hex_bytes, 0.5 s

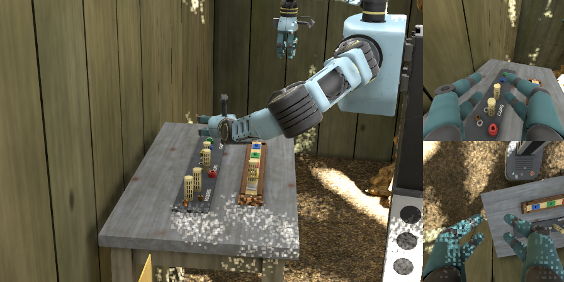R 273 433 2073, 0 100 0, -31 0 -95, 34, tips 19 -25 131, 19 25 131, -19 25 131, -19 -25 131. L 13 554 1648, -28 21 94, 96 1 28, 37, tips 19 27 131, 19 -27 131, -19 -27 131, -19 27 131. Base. Camera 734, 0 35 94, 100 -1 0

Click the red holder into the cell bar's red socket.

800800800800800800B288008008008008008008008008008008008006BA76D99282D478664AA6800800800800800800800800800800800800800800800
